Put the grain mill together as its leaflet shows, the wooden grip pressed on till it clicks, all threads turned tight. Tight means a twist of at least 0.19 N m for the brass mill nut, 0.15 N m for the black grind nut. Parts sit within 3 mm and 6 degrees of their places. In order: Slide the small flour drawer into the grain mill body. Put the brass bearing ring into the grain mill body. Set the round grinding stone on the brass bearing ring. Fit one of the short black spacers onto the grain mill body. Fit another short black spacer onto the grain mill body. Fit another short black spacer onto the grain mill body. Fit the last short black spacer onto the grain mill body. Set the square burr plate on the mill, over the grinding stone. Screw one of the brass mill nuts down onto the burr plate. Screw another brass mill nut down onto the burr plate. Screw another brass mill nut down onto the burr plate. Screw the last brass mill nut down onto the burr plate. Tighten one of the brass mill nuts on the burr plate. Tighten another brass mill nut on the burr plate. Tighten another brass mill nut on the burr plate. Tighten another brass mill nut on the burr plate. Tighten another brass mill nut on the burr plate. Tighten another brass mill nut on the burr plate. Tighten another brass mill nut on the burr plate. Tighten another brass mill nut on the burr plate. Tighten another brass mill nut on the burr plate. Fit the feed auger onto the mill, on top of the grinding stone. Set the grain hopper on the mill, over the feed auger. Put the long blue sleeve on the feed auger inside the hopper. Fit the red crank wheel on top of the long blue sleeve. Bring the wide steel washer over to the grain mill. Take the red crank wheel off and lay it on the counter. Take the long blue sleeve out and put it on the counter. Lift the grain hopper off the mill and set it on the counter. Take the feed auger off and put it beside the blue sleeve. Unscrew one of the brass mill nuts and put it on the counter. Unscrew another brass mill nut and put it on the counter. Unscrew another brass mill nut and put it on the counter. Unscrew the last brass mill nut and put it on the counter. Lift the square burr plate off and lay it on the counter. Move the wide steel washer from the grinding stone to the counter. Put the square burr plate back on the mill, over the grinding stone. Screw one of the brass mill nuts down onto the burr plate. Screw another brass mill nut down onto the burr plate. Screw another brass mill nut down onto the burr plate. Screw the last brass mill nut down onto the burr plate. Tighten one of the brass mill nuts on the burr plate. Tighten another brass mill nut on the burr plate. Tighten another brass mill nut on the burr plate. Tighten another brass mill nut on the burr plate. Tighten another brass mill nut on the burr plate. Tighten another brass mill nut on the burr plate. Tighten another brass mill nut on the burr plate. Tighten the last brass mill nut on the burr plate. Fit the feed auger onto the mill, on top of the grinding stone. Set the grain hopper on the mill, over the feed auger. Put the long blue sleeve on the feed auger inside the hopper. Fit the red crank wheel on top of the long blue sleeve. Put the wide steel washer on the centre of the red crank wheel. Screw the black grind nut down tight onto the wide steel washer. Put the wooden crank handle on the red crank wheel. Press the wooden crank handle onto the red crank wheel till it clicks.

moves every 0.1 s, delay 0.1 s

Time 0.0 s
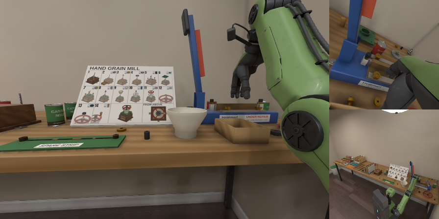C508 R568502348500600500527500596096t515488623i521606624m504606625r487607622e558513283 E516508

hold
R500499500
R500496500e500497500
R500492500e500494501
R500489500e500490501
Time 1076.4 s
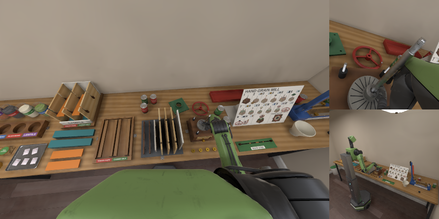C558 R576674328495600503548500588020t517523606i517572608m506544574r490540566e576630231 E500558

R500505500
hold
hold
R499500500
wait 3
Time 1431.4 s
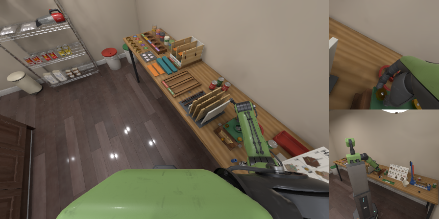C558 R629669338500600500596500527000t502537624i527559625m506545569r490541562e595617257 E500558

hold
Rt514510498
hold
Rt513510497
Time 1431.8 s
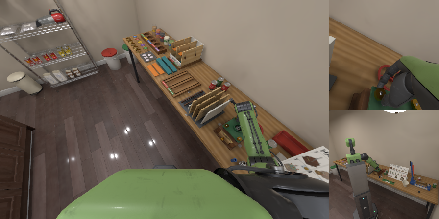C558 R630669338500600500596500527001t505537624i525560625m506545569r490541562e595617257 E500558

Ri496487495
hold
Rt508512497
Rt502504499i500495497
Rt497496500i504502499
Rt498494501i504504500
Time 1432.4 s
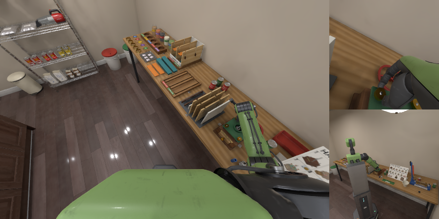C558 R630669338500600500596500527001t504537623i524560625m506545569r490541562e595617257 E500558

Rt501492501i499505501
Rt507493500i494506500
Rt510495500i490505500
Rt501500500i499500500
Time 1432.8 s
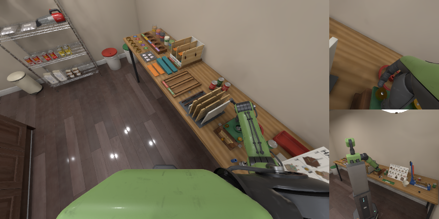C558 R629669338500600500596500527011t504529624i525566625m506545569r490541562e595617257 E500558

Rt499500501i501499501m500500501r500500501
Rt504499501i497500501m500499504r500499504
Rt508498500i494502501m500499504
Rt507497500i495503500m500499503
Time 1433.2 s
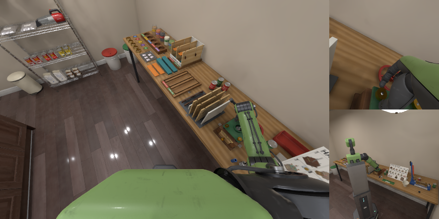C558 R629669338500600500596500527013t508527625i521567626m506544571r490541563e595617257 E500558

Ri497502499
hold
Ri499500500
R499500500499498500500
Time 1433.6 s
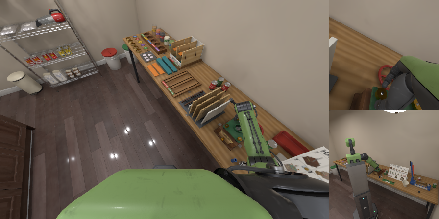C558 R629669338500600500596500527017t515525625i516570625m507543574r490540566e595617257 E500558

R499500501496493499500
R499500502493487498500
R499500503492484497500
R498500502492483496500
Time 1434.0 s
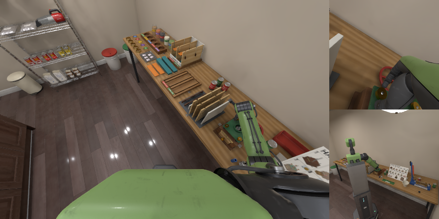C558 R629669338502600495593500536017t515524625i515570625m507543574r490540566e595617257 E500558

R498499501492483496500
R499500501493483495500
R499500501494482495500
R498500501494482495500
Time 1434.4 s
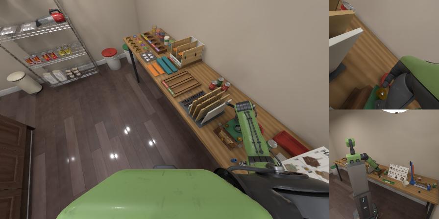C558 R629669338511598485581500558017t515524625i515570625m507543574r490540566e595617257 E500558

R498500500494483495500
R498501500495483494500
R498501500495483494500
R497501500495483494500
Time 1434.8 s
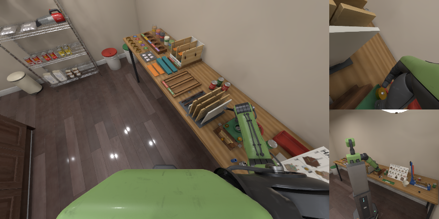C558 R629669338525595481561500579017t515524625i515570625m507543574r490540566e595618254 E500558

R497501500496483493500
R498500500497483493500
R498500499497483493500
R498501499497484493500
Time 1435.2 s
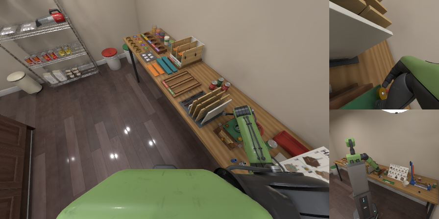C558 R629669338538591484540500592017t515524625i515570625m507543574r490540566e596618250 E500558

R498501499498490496500
hold
hold
Rt500502500i500499500
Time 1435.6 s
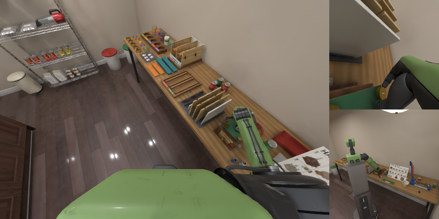C558 R628669338545588487528500596017t515524625i515570625m507543574r490540566e596618248 E500558

Rt500507500i500495500
R500500500
Rt500506500i500495500
Rt500501499i500495500
